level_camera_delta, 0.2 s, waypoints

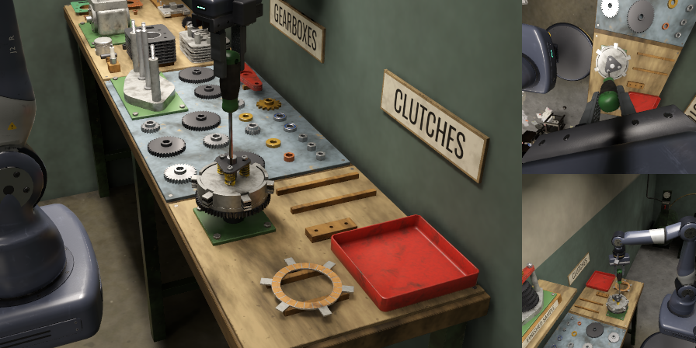R -50 403 1021, 0 100 -1, 65 1 76, 31. Base. Camera 715, 0 51 86, 100 0 0

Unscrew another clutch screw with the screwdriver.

R501500500500559500490
